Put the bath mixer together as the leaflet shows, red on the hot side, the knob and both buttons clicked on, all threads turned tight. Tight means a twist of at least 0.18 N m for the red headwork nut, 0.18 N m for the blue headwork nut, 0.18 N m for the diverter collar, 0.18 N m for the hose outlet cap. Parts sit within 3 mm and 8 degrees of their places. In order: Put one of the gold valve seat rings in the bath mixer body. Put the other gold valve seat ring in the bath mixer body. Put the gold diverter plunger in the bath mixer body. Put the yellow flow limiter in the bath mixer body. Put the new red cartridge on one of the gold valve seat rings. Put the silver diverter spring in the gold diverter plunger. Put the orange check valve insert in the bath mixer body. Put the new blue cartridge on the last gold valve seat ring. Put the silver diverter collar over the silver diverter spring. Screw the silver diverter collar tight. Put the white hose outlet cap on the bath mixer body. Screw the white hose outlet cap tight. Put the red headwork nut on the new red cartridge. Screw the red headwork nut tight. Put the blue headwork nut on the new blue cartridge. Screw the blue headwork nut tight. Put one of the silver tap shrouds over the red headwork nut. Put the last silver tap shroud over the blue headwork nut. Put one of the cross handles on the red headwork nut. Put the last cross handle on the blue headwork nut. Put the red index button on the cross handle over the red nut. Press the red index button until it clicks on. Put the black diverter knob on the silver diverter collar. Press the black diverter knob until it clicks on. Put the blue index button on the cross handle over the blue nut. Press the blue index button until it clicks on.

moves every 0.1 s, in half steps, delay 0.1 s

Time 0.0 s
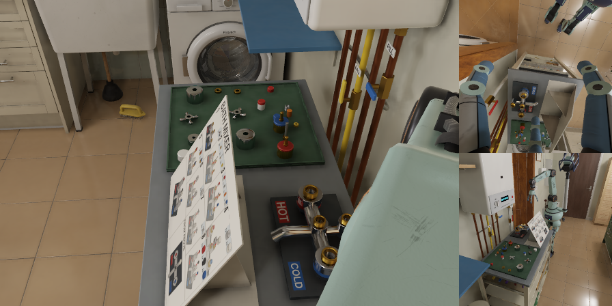C542 R545618320500600501404500530142t500418647i571541647m429541647e503529248

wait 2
B500502498
B499504496
B498507493
B498509491
B498511489
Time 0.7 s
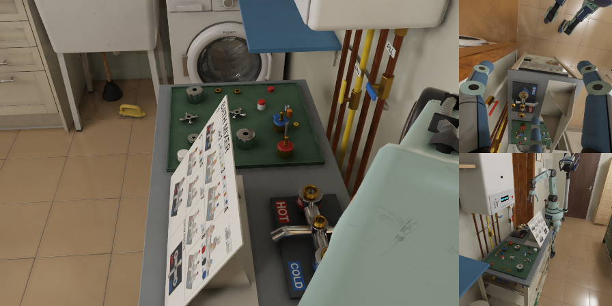C542 R544618319500600501405500531142t500418647i571541647m429541647e501530248

B498512488
B497514486
B496517483
B496519481
B496520480
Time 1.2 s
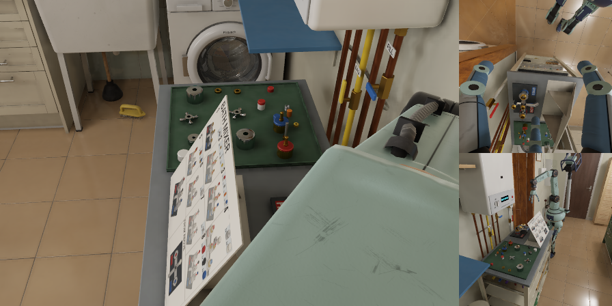C542 R540618317500600501407500537142t500418647i571541647m429541647e493530249

B496522478
B496524476
B495526474
B495527472
B495529471
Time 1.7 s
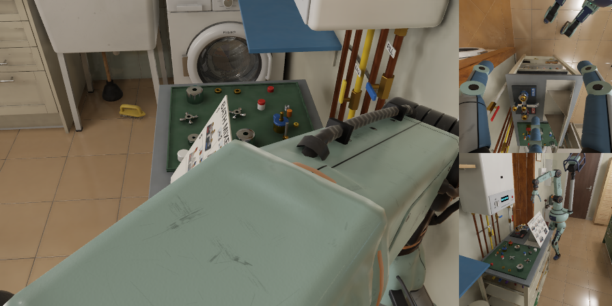C542 R535618315500600501410500544142t500418647i571541647m429541647e484529250

B494531469
B494532468
B494533467
B494534466
B493535464
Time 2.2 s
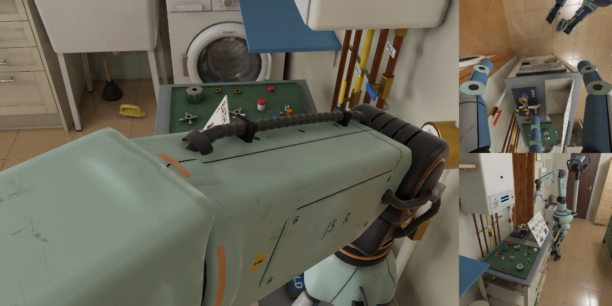C542 R526618312500600501417500556142t500418647i571541647m429541647e465529256

B493536464
B493538462
B494539462
B493539461
B493540460
